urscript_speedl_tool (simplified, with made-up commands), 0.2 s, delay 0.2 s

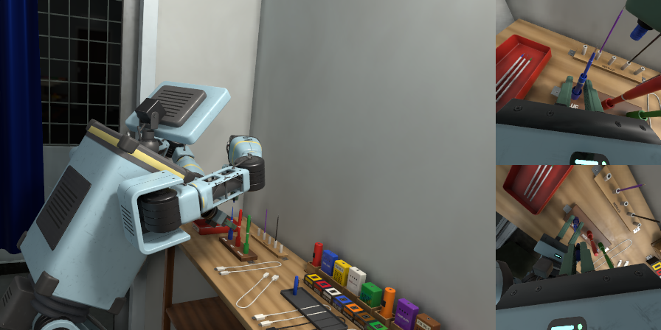R -10 476 1630, 0 100 0, 100 0 -8, 9. L -14 601 1650, 65 56 51, 61 1 -79, 22. Base. Camera 678, 2 21 98, 100 -9 0

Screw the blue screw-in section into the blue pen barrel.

right: speedl(in_tool([0.014, -0.003, 0.025, 0.00, 0.00, 0.00]), a=5)
right: rq_move(255)
left: speedl(in_tool([0.000, 0.000, 0.000, 0.00, 0.00, 0.00]), a=5)
left: rq_move(205)
set_base([0.000, 0.000, 0.00])
